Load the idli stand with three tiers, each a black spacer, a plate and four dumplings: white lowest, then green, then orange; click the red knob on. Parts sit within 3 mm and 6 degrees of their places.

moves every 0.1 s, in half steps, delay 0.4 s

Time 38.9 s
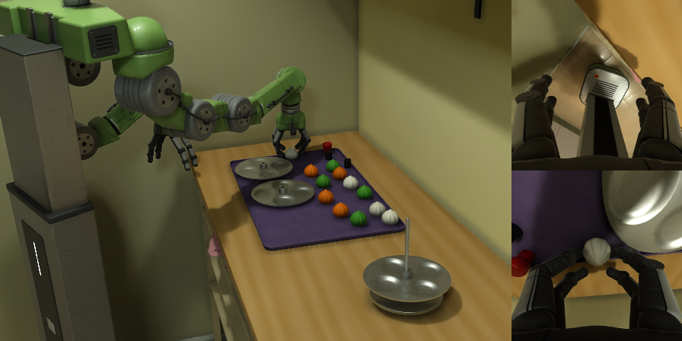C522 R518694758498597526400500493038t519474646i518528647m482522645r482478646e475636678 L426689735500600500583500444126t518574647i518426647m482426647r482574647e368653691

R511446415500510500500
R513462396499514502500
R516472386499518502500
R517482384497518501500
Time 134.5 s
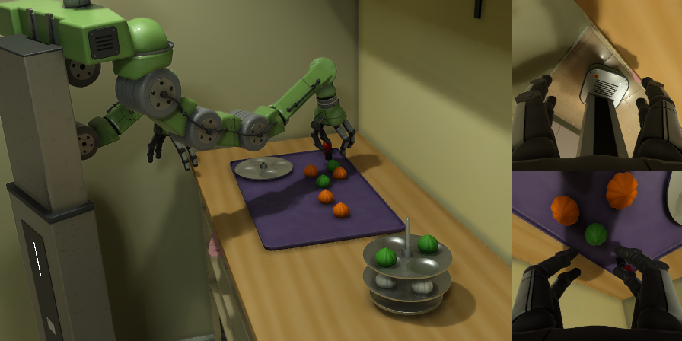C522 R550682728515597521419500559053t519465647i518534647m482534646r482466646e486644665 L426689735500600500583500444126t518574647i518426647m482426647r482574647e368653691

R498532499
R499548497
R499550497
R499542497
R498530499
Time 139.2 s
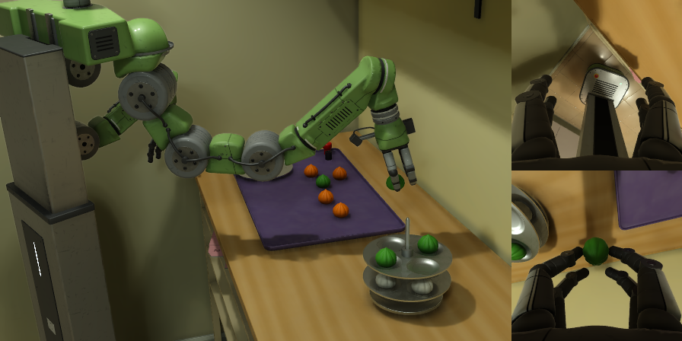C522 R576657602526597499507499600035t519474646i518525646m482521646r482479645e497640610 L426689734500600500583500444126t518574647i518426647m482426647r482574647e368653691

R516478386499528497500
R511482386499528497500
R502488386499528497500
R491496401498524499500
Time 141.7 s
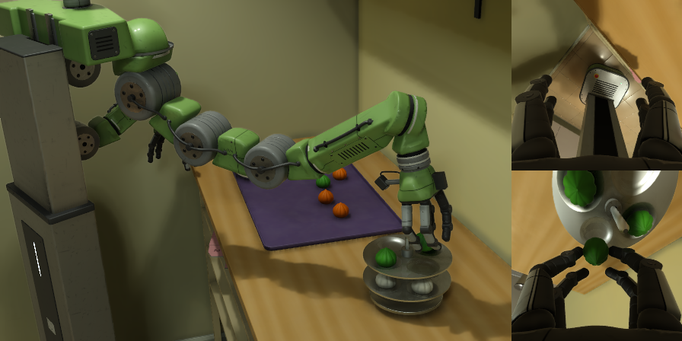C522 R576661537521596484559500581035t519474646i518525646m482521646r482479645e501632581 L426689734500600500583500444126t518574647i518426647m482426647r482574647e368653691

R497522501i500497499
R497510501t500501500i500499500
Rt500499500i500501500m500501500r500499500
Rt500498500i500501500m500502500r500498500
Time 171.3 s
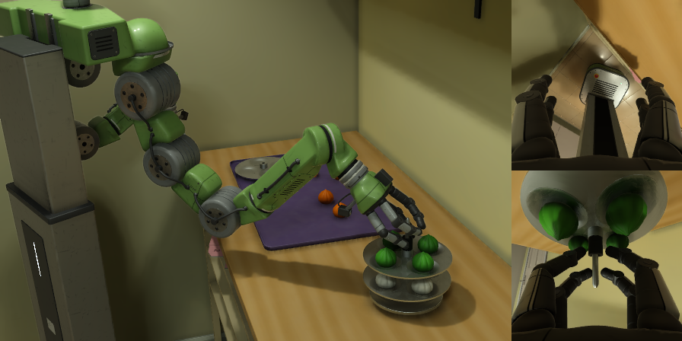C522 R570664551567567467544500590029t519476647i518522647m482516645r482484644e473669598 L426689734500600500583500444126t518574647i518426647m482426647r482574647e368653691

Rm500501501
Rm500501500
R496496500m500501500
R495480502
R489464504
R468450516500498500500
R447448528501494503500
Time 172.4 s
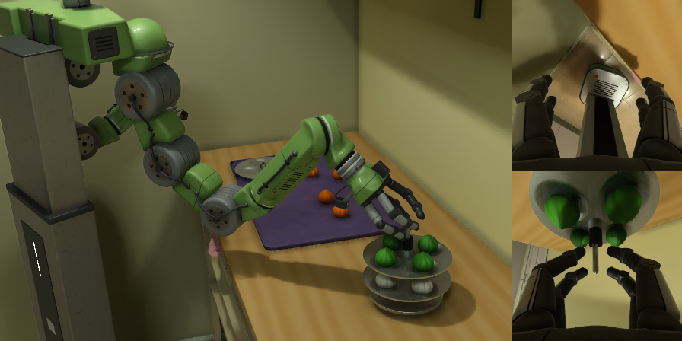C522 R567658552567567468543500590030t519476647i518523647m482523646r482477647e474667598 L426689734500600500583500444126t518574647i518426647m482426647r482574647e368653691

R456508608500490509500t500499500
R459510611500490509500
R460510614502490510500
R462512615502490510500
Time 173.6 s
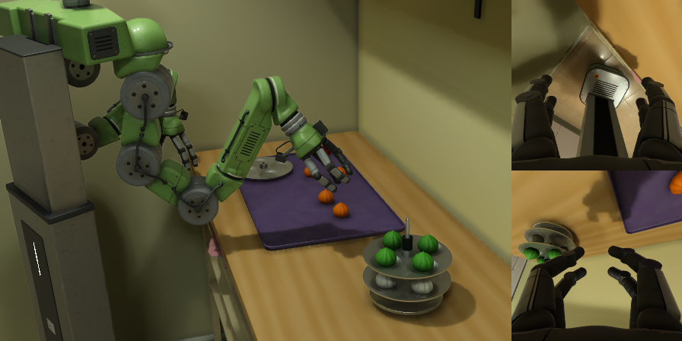C522 R539657610560577480526505596034t519475647i518525647m482525646r482475647e455670619 L426689735500600500583500444126t518574647i518426647m482426647r482574647e368653691

R463512613503488508500
R462512610502490510500
R462512610502490510500
R461512612503490508500
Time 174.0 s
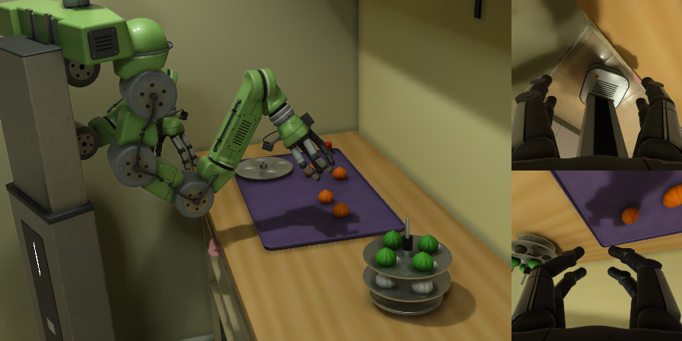C522 R531659633557581484520506598034t519475647i518525647m482525646r482475647e451668624 L426689735500600500583500444126t518574647i518426647m482426647r482574647e368653691

R464512611505490509500
R464512611505490509500
R462512610505490509500
R462510610505490509500
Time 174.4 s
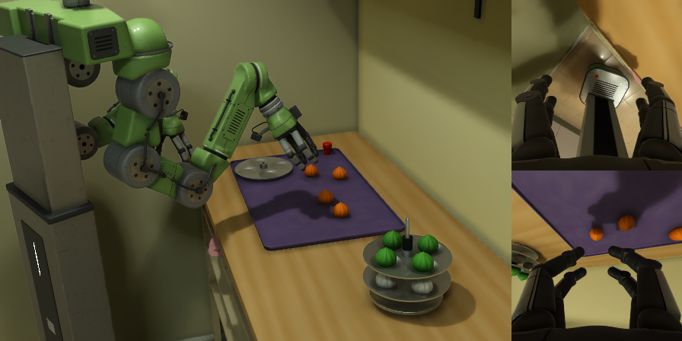C522 R524662656553584488513506599034t519475647i518525647m482525646r482475647e449664630 L426689735500600500583500444126t518574647i518426647m482426647r482574647e368653691

R462510610505490509500
R464510611505490509500
R464512611505490509500
R464512609505490509500
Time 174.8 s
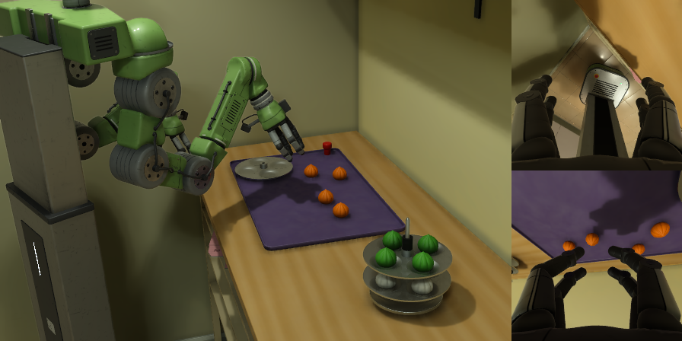C522 R516665680548587493506505600034t519475647i518525647m482525646r482475647e450659638 L426689735500600500583500444126t518574647i518426647m482426647r482574647e368653691

R463516608505490509500
R463520607506490507500
R467530599506492505500
R473538587505496504500
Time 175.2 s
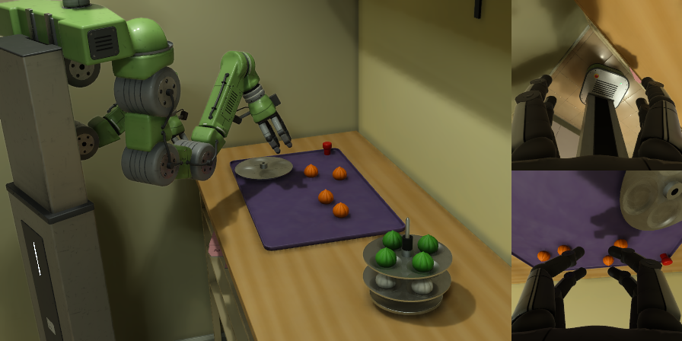C522 R509667703543590497500503600034t519475647i518525647m482525646r482475647e452655650 L426689735500600500583500444126t518574647i518426647m482426647r482574647e368653691

R482540558
R490536526
R497522505
hold
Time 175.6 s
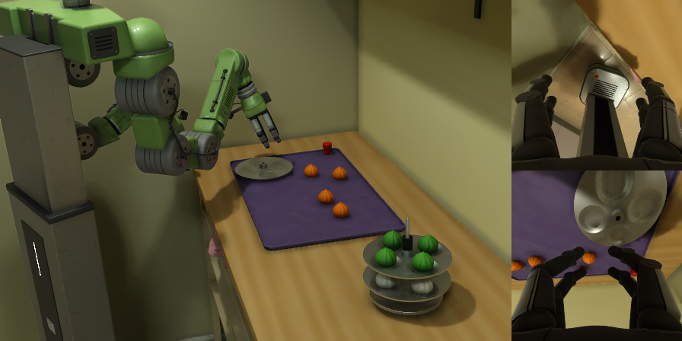C522 R501672725539592501494501600034t519475647i518525647m482525646r482475647e453655664 L426689735500600500583500444126t518574647i518426647m482426647r482574647e368653691

hold
hold
hold
hold
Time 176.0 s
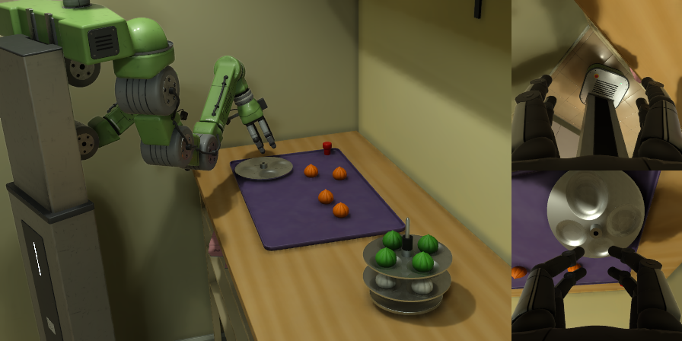C522 R499679733538593502493501600034t519475647i518525647m482525646r482475647e452658668 L425689735500600500583500444126t518574647i518426647m482426647r482574647e368653691

hold
R502498496
Re496468480
hold
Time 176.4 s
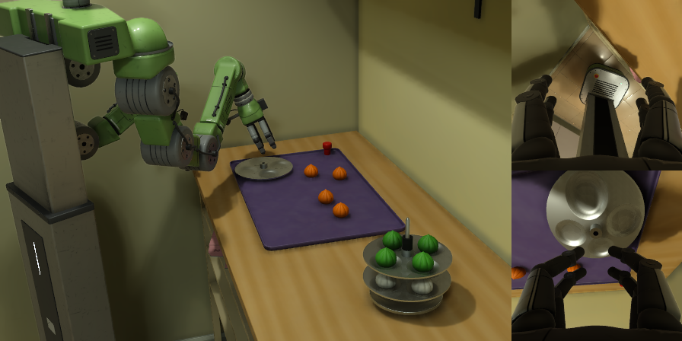C522 R499679733538593503493500600034t519475647i518525647m482525646r482475647e452658668 L425689735500600500583500444126t518574647i518426647m482426647r482574647e368653691

Re493468481
Re493468481
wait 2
R499514497
R499532497
R502546496
R501550498
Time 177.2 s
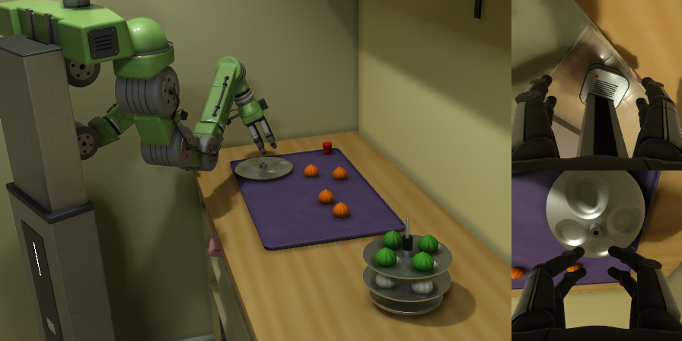C522 R499679733538593503493500600034t519475647i518525647m482525646r482475647e452658668 L425689735500600500583500444126t518574647i518426647m482426647r482574647e368653691

R499544497
R499530497
R499514497
hold
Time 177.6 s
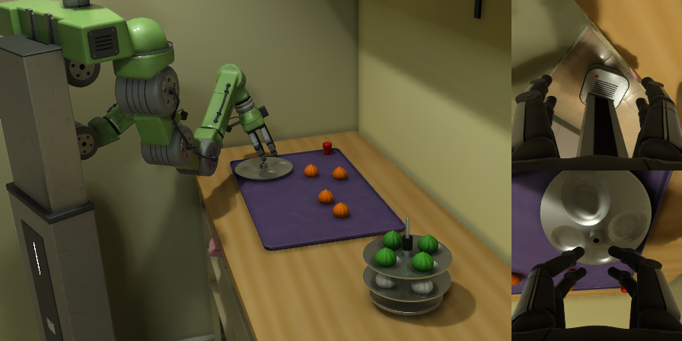C522 R499687733538593502493500600034t519475647i518525647m482525646r482475647e452661667 L425689735500600500583500444126t518574647i518426647m482426647r482574647e368653691

hold
hold
Rt500506500i500494500m500495500r500506500
Rt500511500i500488500m500489500r500511500
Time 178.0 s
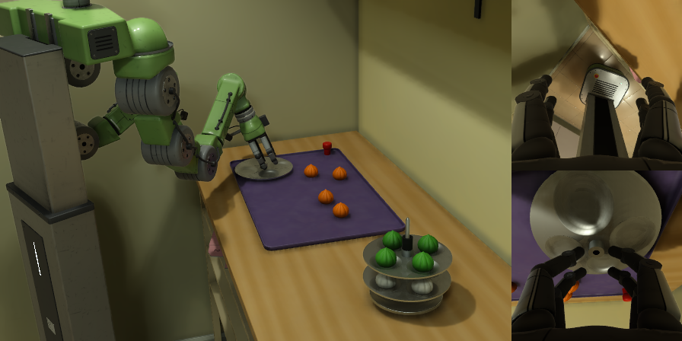C522 R499692733538593503493500600034t519475647i518525647m482525646r482475647e451664665 L425689735500600500583500444126t518574647i518426647m482426647r482574647e368653691

Rt500504500i500497500m500497500r500503500
Rt500505499i500492498m500492498r500508498
Rt500506497i500490496m500491497r500509496
Rt500507498m500490497r500510497
R499490497
R499472497
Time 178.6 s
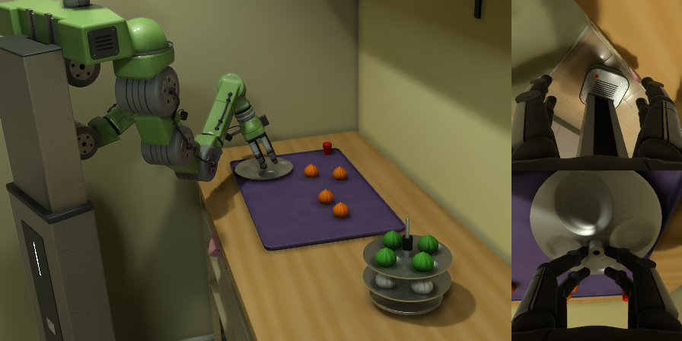C522 R499692733538593503493500600020t519482647i518518647m482519647r482482647e451664665 L425689735500600500583500444126t518574647i518426647m482426647r482574647e368653691

R505450494t500506498m500499500
R515430487
R530420474
R544422463500498500500
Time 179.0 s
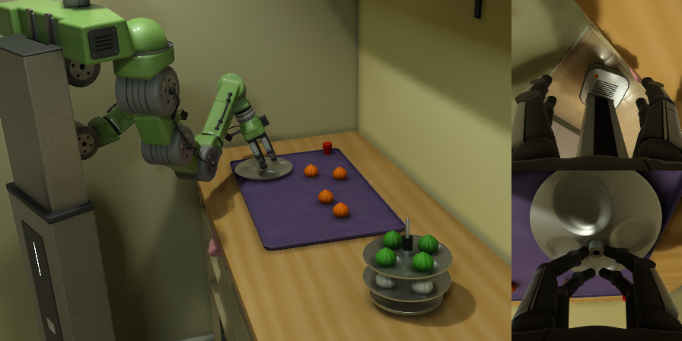C522 R499692733538593503493500600018t519483646i518517646m482510644r482491644e451664665 L425689735500600500583500444126t518574647i518426647m482426647r482574647e368653691

R558430452
R571436443500498500500
R578442437500498500500
R580448433500496500500
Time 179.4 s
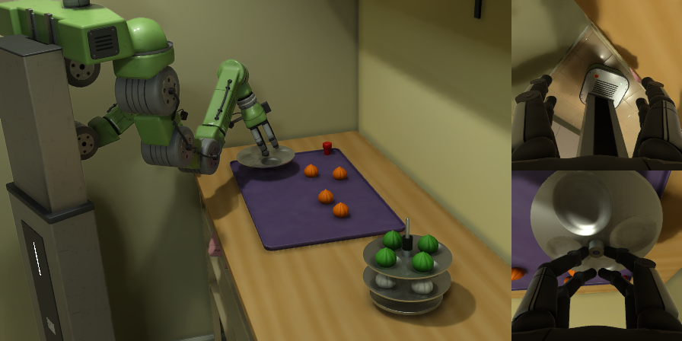C522 R502679731538593503493500600018t519483647i518517646m482509644r482492643e454659666 L425689735500600500583500444126t518574647i518426647m482426647r482574647e368653691

R580452432
R581454430498498499500
R577456425498496499500
R570456420
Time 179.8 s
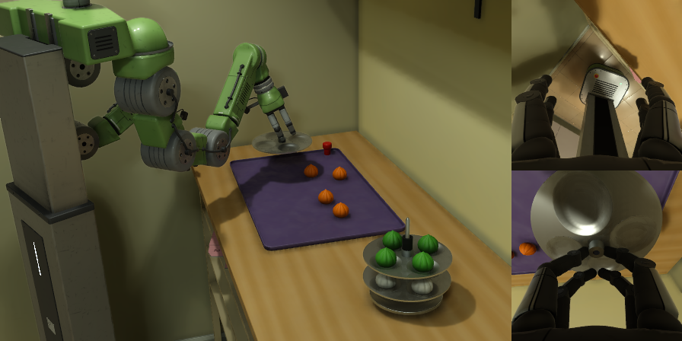C522 R516666720537593504491499600018t519483646i518517646m482509644r482492643e461653663 L426689735500600500583500444126t518574647i518426647m482426647r482574647e368653691

R564458411500498500500
R556462405500498500500
R546466398500496500500
R536470395
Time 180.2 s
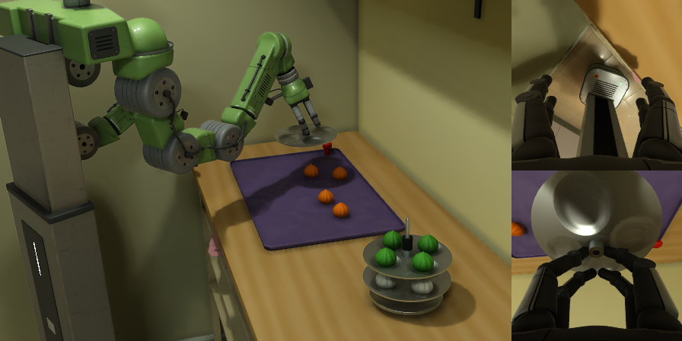C522 R533657706537593504488500599018t519483646i518517646m482509644r482492643e470647658 L426689735500600500583500444126t518574647i518426647m482426647r482574647e368653691

R527472391498498499500
R519476389498498499500
R510480388500496500500
R503482384
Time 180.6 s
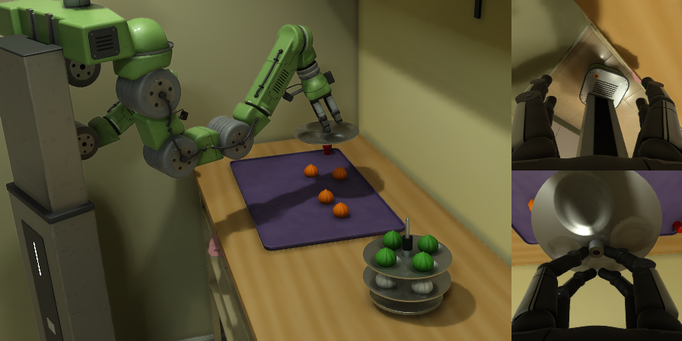C522 R545650687537593506486499599018t519483646i518517646m482509644r482492643e476642648 L426689735500600500583500444126t518574647i518426647m482426647r482574647e368653691

R497484384498498499500
R492488384498498499500
R490490385498496499500e472484447 Le502502501
R492488386e477484450 Le502504501
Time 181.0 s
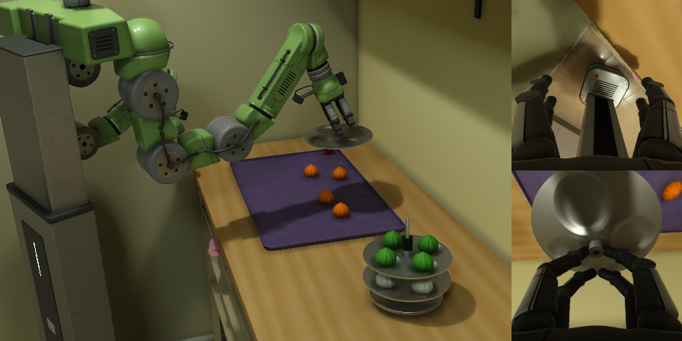C522 R550645664537593507483499599018t519483646i518517646m482509644r482492643e475639636 L426689735500600500583500444126t518574647i518426647m482426647r482574647e368653691

R496490386500498500500e493494455
R501494385500498500500
R507494386
R509492385497498501500
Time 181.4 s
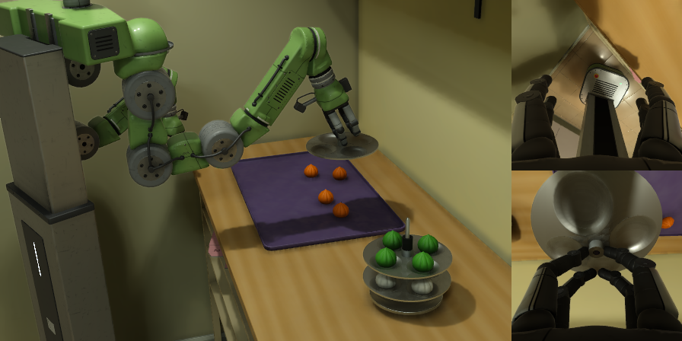C522 R549643640537593508481500598018t519483646i518517646m482509644r482492643e470637624 L426689734500600500583500444126t518574647i518426647m482426647r482574647e368653691

R514494390
R520496397
R522500415
R516498441
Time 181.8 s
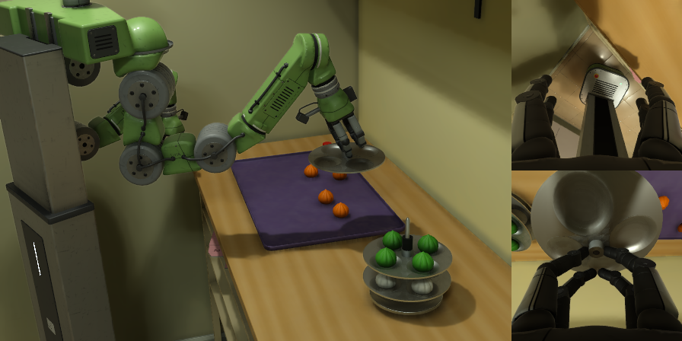C522 R549642617537592509479499598018t519483646i518517646m482509644r482492643e470636615 L426689735500600500583500444126t518574647i518426647m482426647r482574647e368653691

R509498467
R501496487
hold
hold
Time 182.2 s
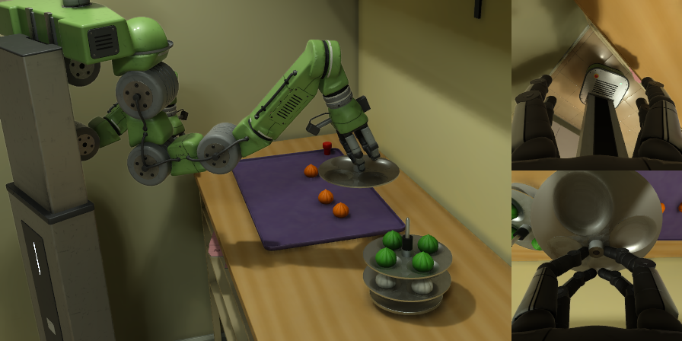C522 R554641596536593509479499598018t519483646i518517646m482509644r482492643e474633606 L426689734500600500583500444126t518574647i518426647m482426647r482574647e368653691

R497498501
hold
hold
hold
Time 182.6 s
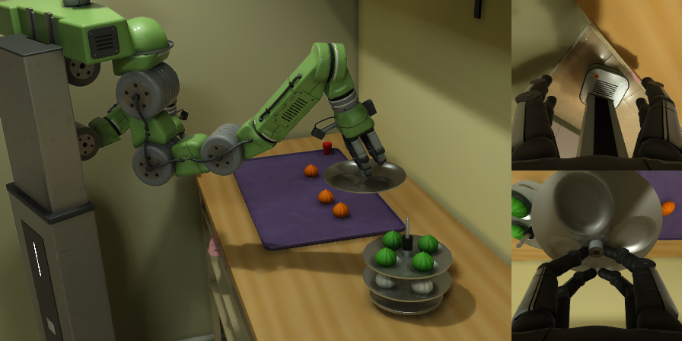C522 R555641591537593508479500598018t519483646i518517646m482509644r482492643e476633604 L426689734500600500583500444126t518574647i518426647m482426647r482574647e368653691

hold
R492496503
hold
hold
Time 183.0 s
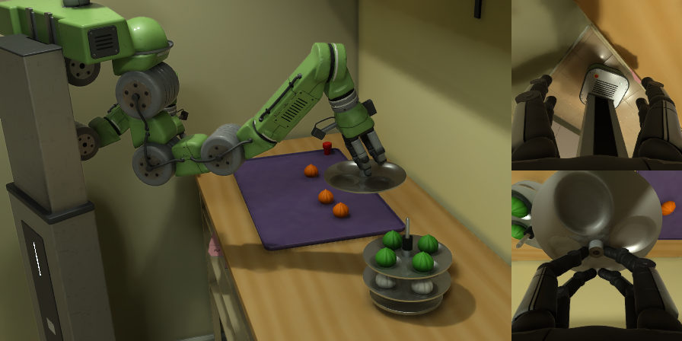C522 R555642591537593508479500598018t519483646i518517646m482509644r482492643e476633604 L426689734500600500583500444126t518574647i518426647m482426647r482574647e368653691

hold
R501496487
R510496469
R520498443500502500500
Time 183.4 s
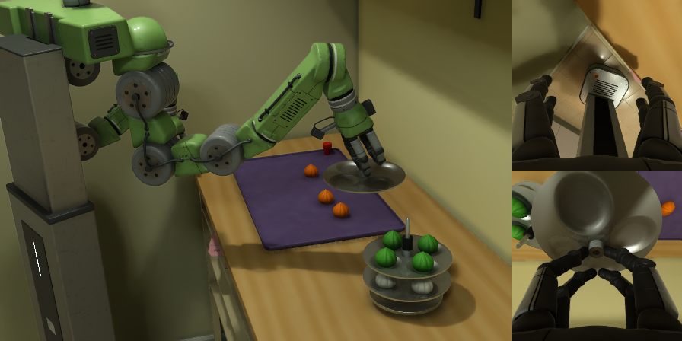C522 R555642592537593508479500598018t519483646i518517646m482509644r482492643e476633604 L426689734500600500583500444126t518574647i518426647m482426647r482574647e368653691

R527500422500504500500
R534498408500504500500
R537498402500504500500
R535498402499504497500
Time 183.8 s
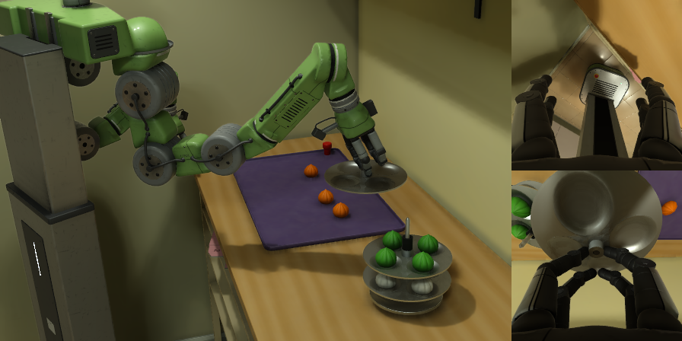C522 R556641589537593508479500598018t519483646i518517646m482509644r482492643e477633603 L426689735500600500583500444126t518574647i518426647m482426647r482574647e368653691

R532498409499506497500
R526498426
R519500445
R511508463
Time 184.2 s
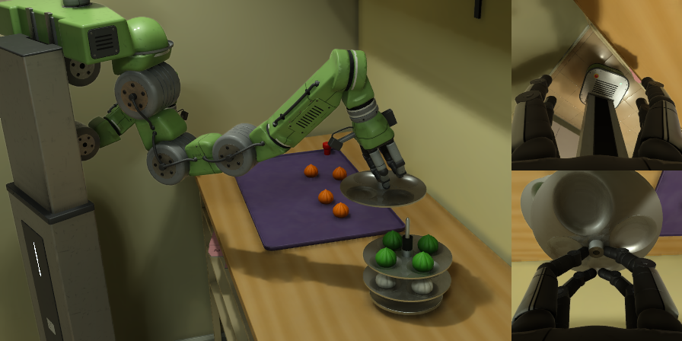C522 R563642571536593508481499598018t519483646i518517646m482509644r482492643e485630593 L426689734500600500583500444126t518574647i518426647m482426647r482574647e368653691

R507514477
R501518489
R497518496
R496518498
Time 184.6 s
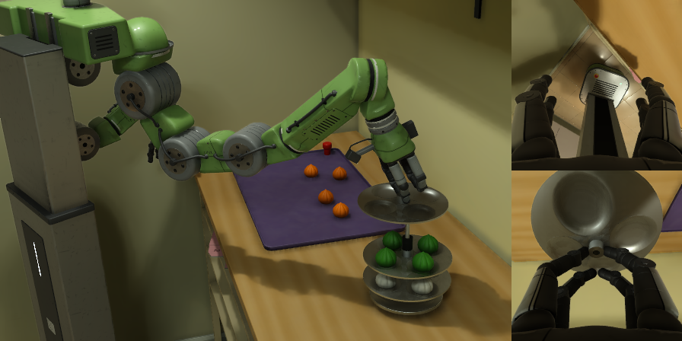C522 R570643555536593507483499599018t519483646i518517646m482509644r482492643e491626584 L426689734500600500583500444126t518574647i518426647m482426647r482574647e368653691

R497516501
R497518501
R497524501
R496530500
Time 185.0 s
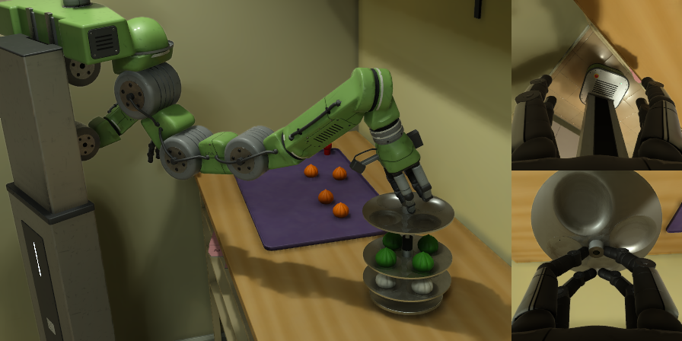C522 R571646552537593507484500599018t519483646i518517646m482509644r482492643e491628582 L426689734500600500583500444126t518574647i518426647m482426647r482574647e368653691

R496530500
R497518501
R497504501
Re490484507
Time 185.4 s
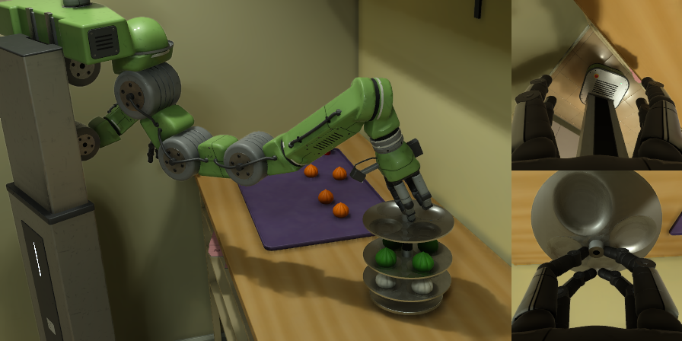C522 R571651552537593506484500599018t519483646i518517646m482509644r482492643e491632583 L426689734500600500583500444126t518574647i518426647m482426647r482574647e368653691

Re490482507
Rt500507497i500492498
hold
hold
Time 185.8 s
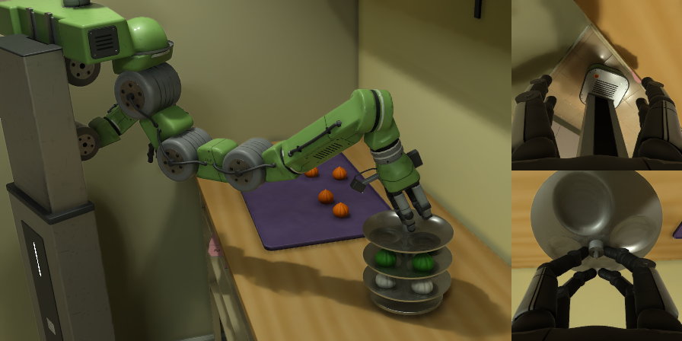C522 R571656552537593506484500599018t519483646i518517646m482509644r482492643e490635583 L426689734500600500583500444126t518574647i518426647m482426647r482574647e368653691

R497502501
R497504501500502500500
R497506501
R497506501t500504499i500493498
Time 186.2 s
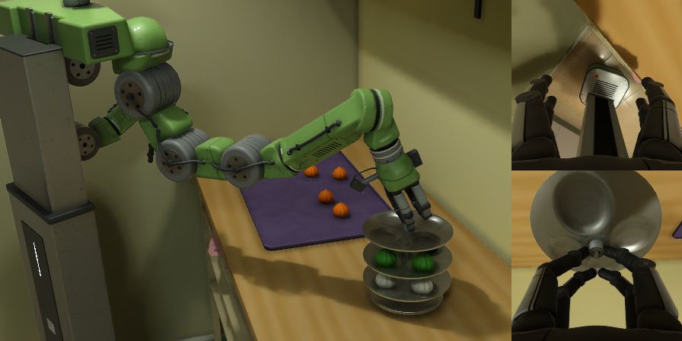C522 R571656552537593506484500599018t519484646i518517647m482509644r482492643e489633584 L426689734500600500583500444126t518574647i518426647m482426647r482574647e368653691

Rt500501499i500498499
Rt500499500i500501500m500501500r500499500
Rt500499500m500502500r500498500
R496498500t500499500i500502500m500503500r500497500
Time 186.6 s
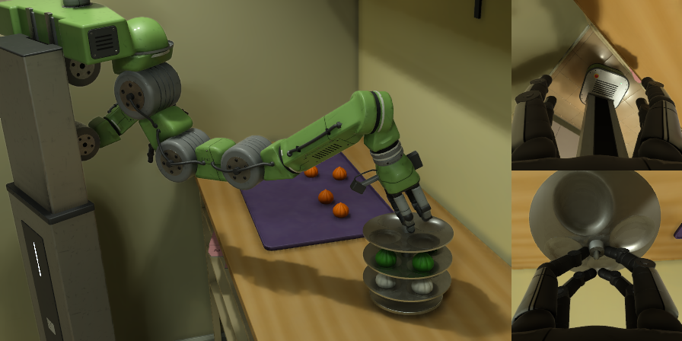C522 R571657552537593506485500599018t519484646i518518647m482509644r482492643e489634584 L426689734500600500583500444126t518574647i518426647m482426647r482574647e368653691

Rt500498500i500503500m500503500r500497500
Rt500494500i500506500m500508501r500492501
Rt500495500i500505500m500510502r500490502
Rm500510502r500490502
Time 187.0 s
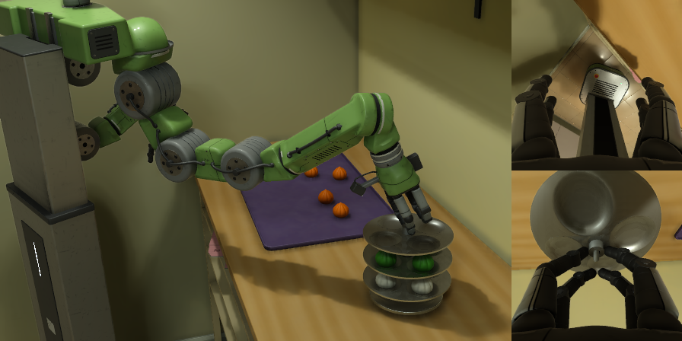C522 R571658552537593506485500599021t519482646i518519647m482510644r482491643e489634584 L426689734500600500583500444126t518574647i518426647m482426647r482574647e368653691

Ri500501500m500507502r500492502
hold
Rm500502501
hold
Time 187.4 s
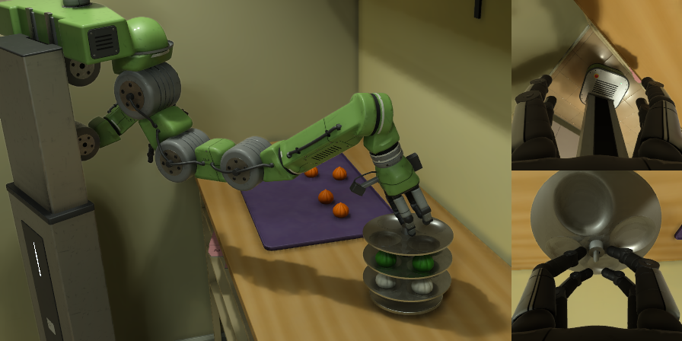C522 R571658552537593506485500599030t519477646i518523647m482517644r482484644e489634584 L426689734500600500583500444126t518574647i518426647m482426647r482574647e368653691

hold
R497480501
R497460501
R496434503
R494420508t500497500i500502499m500503500r500496500
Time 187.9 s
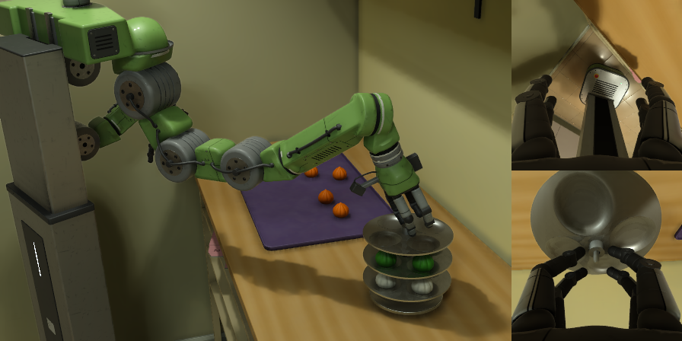C522 R571658552537593506485500599032t519476646i518524647m482523647r482477646e489634584 L426689734500600500583500444126t518574647i518426647m482426647r482574647e368653691

R493424534t500491500i500508499m500509500r500491500
R490442564t500490500i500510500m500511500r500489500
R488474592500498500500
R487496609
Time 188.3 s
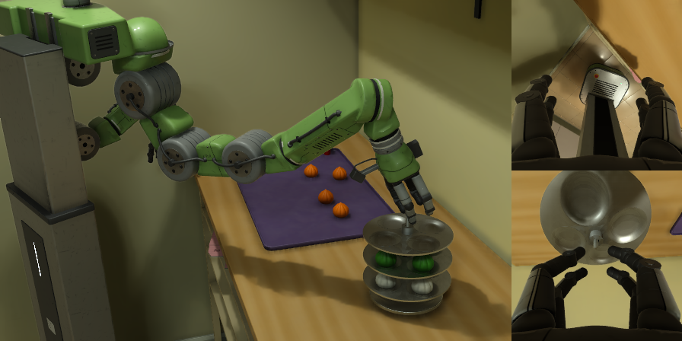C522 R571649553537593506485500599032t519476646i518524647m482524647r482477646e490630583 L426689734500600500583500444126t518574647i518426647m482426647r482574647e368653691

R486514615e478526562 Le500502500
R486520615500498500500
R484526614502496501500
R485526612
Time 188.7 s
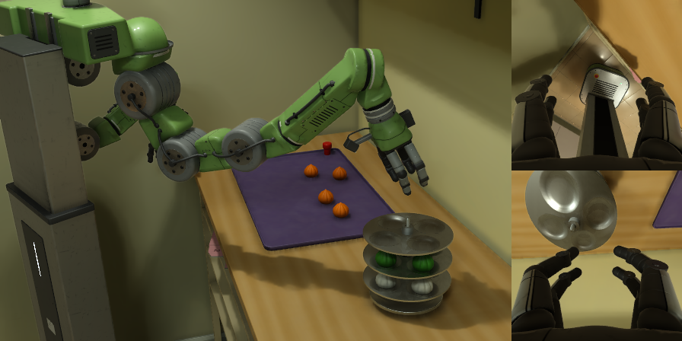C522 R569640566537593506484500599051t519466646i518533647m482534647r482466646e490625589 L426689734500600500583500444126t518574647i518426647m482426647r482574647e368653691

R485526612
R487526613500498500500
R487526613500496500500
R485526612
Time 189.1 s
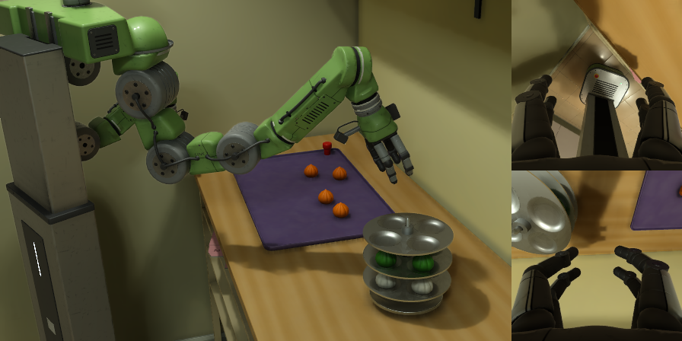C522 R567644590538592506483500598052t519466646i518534647m482535647r482465646e485632601 L426689735500600500583500444126t518574647i518426647m482426647r482574647e368654691

R485524612
R485524612502498501500
R487526613502496501500
R485526612
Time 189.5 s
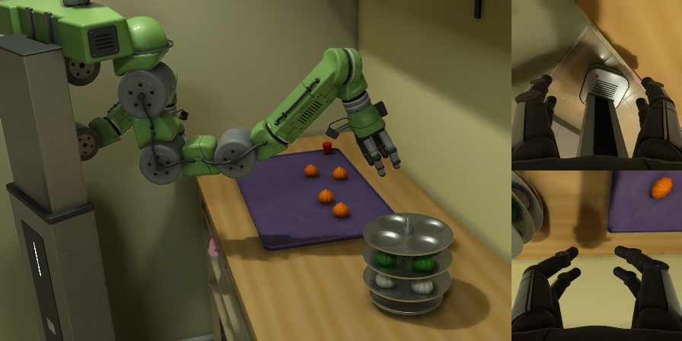C522 R565650613537592507481501598052t519466646i518534647m482535647r482465646e481639612 L426689735500600500583500444126t518574647i518426647m482426647r482574647e368654691

R485526612
R485524612500498500500
R485524612500496500500
R487524613
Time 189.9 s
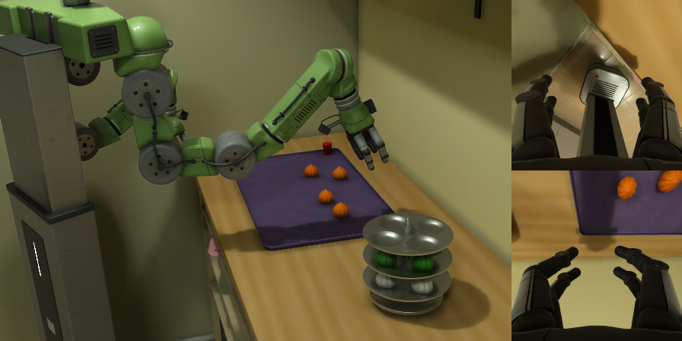C522 R562655637537593507480500598052t519466646i518534647m482535647r482465646e479644622 L426689735500600500583500444126t518574647i518426647m482426647r482574647e368654691

R485526612
R485526612503498499500
R486526610503496499500
R488526611
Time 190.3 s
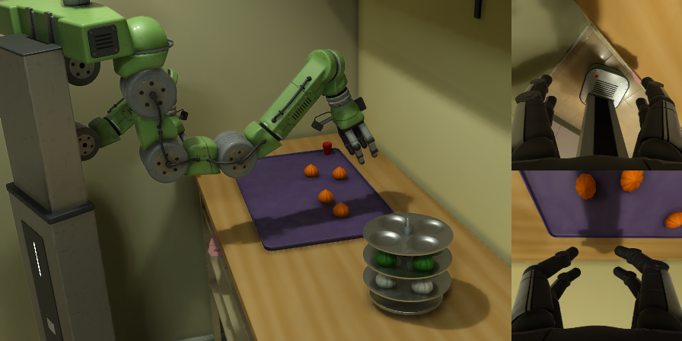C522 R560661660537593507478501598052t519466646i518534647m482535647r482465646e478647632 L426689735500600500583500444126t518574647i518426647m482426647r482574647e368654691

R487530609
R487534609501498498500
R487542598
R490548583503498499500
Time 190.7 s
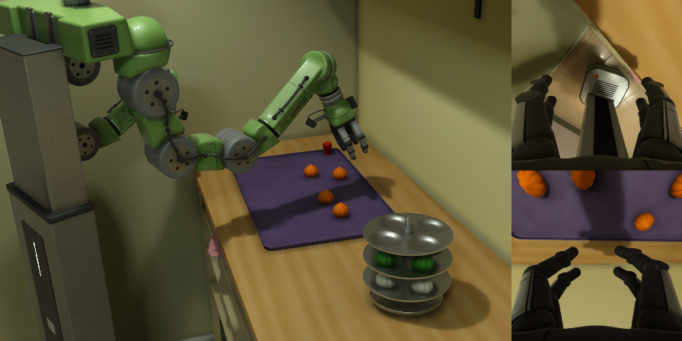C522 R557667683536593508477500597052t519466646i518534647m482535647r482465646e478649643 L426689735500600500583500444126t518574647i518426647m482426647r482574647e368654691

R493548552
R496538522
R497522505
hold
